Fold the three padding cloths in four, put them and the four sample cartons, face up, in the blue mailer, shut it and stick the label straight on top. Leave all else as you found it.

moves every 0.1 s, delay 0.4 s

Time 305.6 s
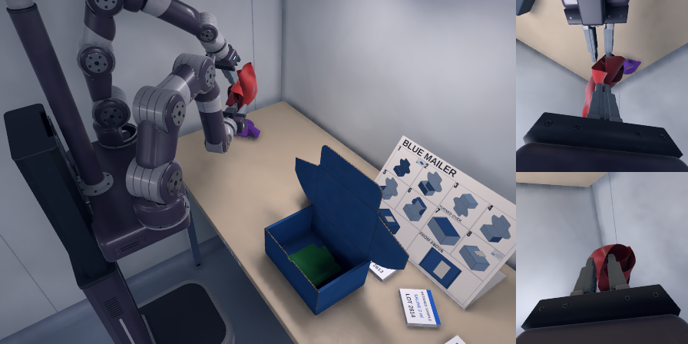C540 R476670542526505596403500526024e454602468 L472645542527590535412508547002e399563499

hold
hold
hold
hold
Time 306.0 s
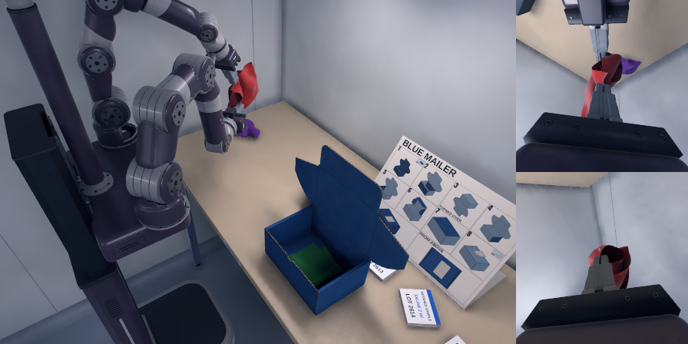C540 R476670542526505596403500526002e454602468 L472645542527590535412508547002e399563499

hold
hold
hold
L500499498500500500509
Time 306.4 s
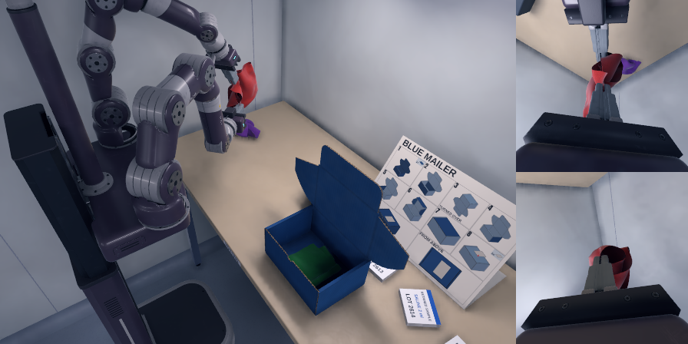C540 R476670542526505596403500526002e454602468 L472645542527590535412508547002e399563499

hold
hold
hold
hold
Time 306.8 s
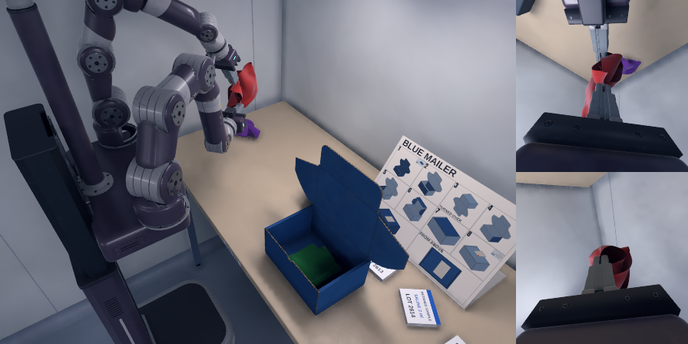C540 R476670542526505596403500526002e454602468 L472645542527590535412508547002e399563499

hold
R500500498 L499499499
R500501497
R500502497
